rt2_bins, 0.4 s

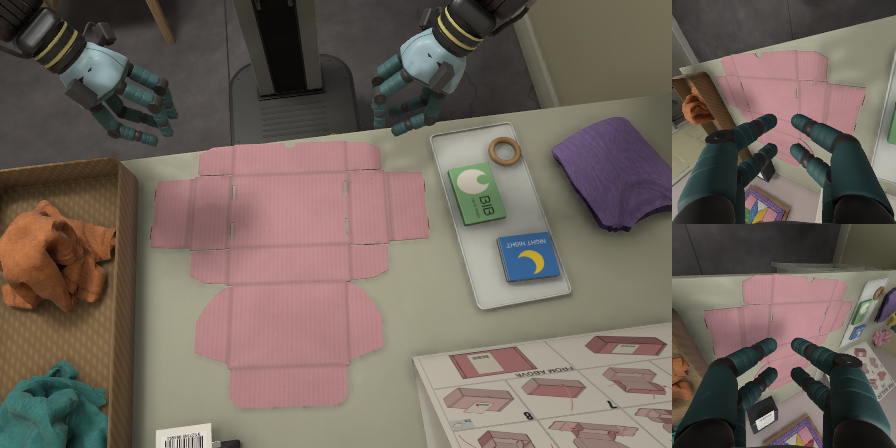R 489 -160 959, 27 48 -84, -6 87 48, 14, tips 19 -15 131, 19 15 131, -19 15 131, -19 -15 131. L 519 175 959, 18 -52 -83, 20 85 -49, 14, tips 19 15 131, 19 -15 131, -19 -15 131, -19 15 131. Base. Camera 865 67 1507, -33 2 -94, 12 99 -2

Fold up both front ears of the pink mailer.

0 128 129 54 128 128 128 223 128 128 128 128 128 128 128 128 128 128 128 128 130 131 54 128 128 128 222 128 128 128 128 128 128 128 128 128 128 128 128 128 128 128
